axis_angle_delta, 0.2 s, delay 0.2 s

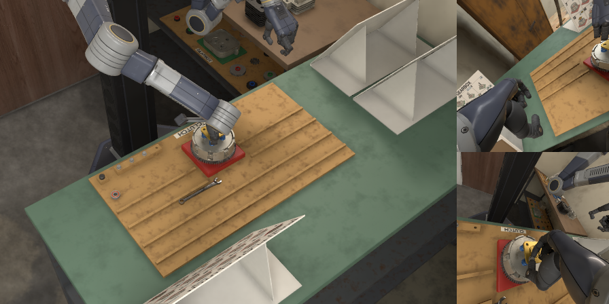R 461 -45 107, -3 2 -100, -82 57 4, 1, tips 17 34 106, 19 55 108, 7 44 73, -10 40 65, -21 39 59. L 362 260 202, 0 0 -100, -100 -1 0, 24, tips 16 -20 106, 16 -74 108, 6 -44 74, -10 -40 66, -22 -39 59. Base. Camera 1306 -699 1303, -49 42 -76, 61 79 3

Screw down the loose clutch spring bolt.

right position: 0.3 -0.2 0.0; rotation: 0.01 0.00 -1.00 31.8; gripper: 0.0; thumb: 0.1 0.9 -0.4; index: 0.1 -0.9 -0.5; middle: 0.0 0.0 -0.5; ring: 0.0 0.0 -0.5; little: 0.1 0.1 -0.4
left position: 0.0 -0.1 0.0; rotation: 1.00 0.03 0.00 0.1; gripper: 2.4; thumb: 0.0 0.0 0.0; index: 0.0 0.0 0.0; middle: 0.0 0.0 0.0; ring: 0.0 0.0 0.0; little: 0.0 0.0 0.0
base: 0.0 0.0 0.0
